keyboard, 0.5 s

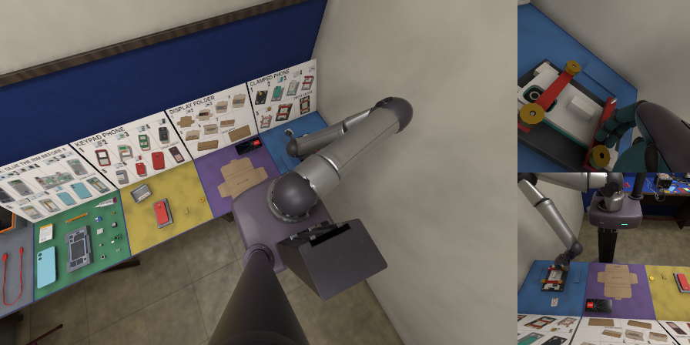R 262 873 435, 3 100 1, 91 -3 40, 39, tips 15 20 124, 23 74 125, 6 74 125, -10 40 66, -21 39 60. Base. Camera 932, 0 93 36, 100 0 0

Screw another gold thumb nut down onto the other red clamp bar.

> d2 w2 q34 x27 thumb 0 15 0 index 0 -15 0 middle 0 -12 -1
